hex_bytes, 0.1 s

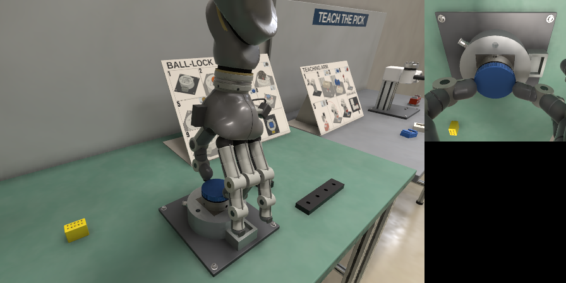R 10 255 353, -12 99 -7, 57 1 -82, 44, tips 0 -35 159, 30 95 176, 0 32 161, -30 95 176. Base. Camera 337, 0 43 91, 100 -1 0

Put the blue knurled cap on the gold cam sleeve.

7FC8007E5800800800CF08007A683480080080080087F84180080C7E8800800800
